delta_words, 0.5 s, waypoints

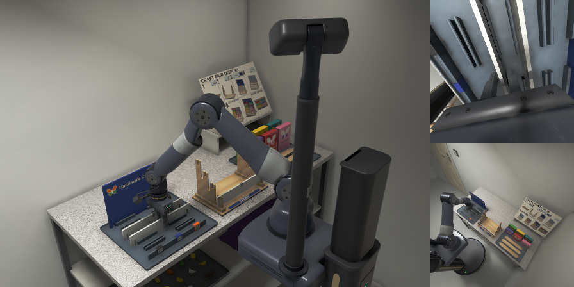R -233 984 1224, 0 100 0, -70 0 72, 24. Base. Camera 1821, -1 46 89, 100 2 0

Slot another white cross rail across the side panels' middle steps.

R down 5 tipaway 0 close 24 B500500500
